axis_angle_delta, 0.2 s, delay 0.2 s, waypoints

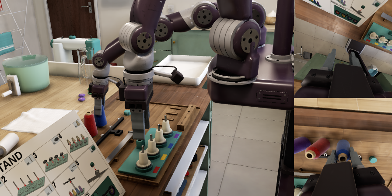R 632 -35 91, 12 3 -99, 25 -97 0, 42. L 246 411 281, 1 0 -100, 18 -98 0, 46. Base. Camera -40 1059 650, 35 -86 -38, -93 -36 -4

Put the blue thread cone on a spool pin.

right position: -0.1 0.0 2.1; rotation: -0.76 -0.64 -0.01 0.5; gripper: 3.3
left position: 0.0 0.0 0.0; rotation: 0.34 0.05 -0.94 0.2
base: 0.0 -0.1 -0.1
